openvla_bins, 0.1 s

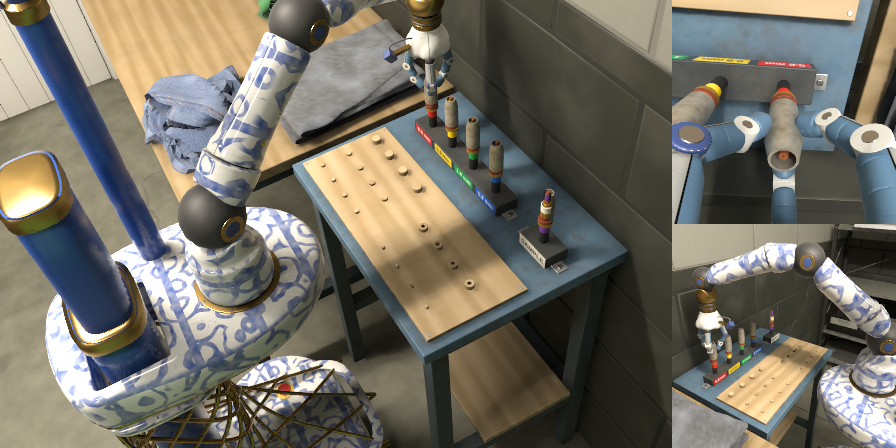R 197 -292 1533, 14 66 74, 0 -75 66, 20, tips 0 -18 145, 15 9 146, -16 9 146. Base. Camera 1101, -14 -66 -74

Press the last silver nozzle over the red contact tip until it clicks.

128 130 131 128 128 128 10 128 128 128 128 128 128 128 128 128 128 128 128
